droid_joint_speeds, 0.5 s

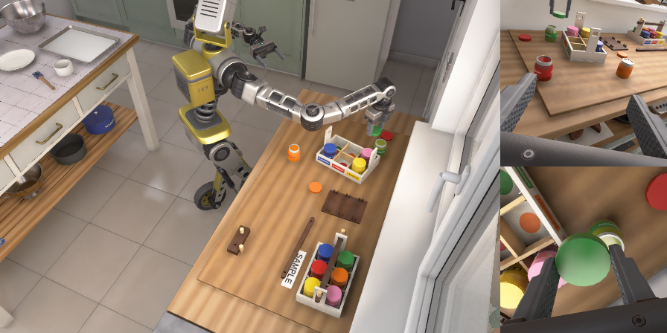R joints 72 66 -55 61 -105 102 -102, 456 -552 143, 0 0 -100, 100 5 0, 50. L joints 71 60 -89 128 -28 20 -82, 335 7 204, 3 -99 -17, -100 -3 0, 90. Torso joints 416. Base. Camera -582 -1406 1328, 32 59 -74, 86 -51 -4

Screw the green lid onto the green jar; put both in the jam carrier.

[0.03, -0.12, -0.03, -0.24, -0.07, -0.06, -0.13, 0.64, 0.00, 0.00, 0.00, 0.00, 0.00, 0.00, 0.00, 0.18, 0.000, 0.000, 0.000, 0.000]
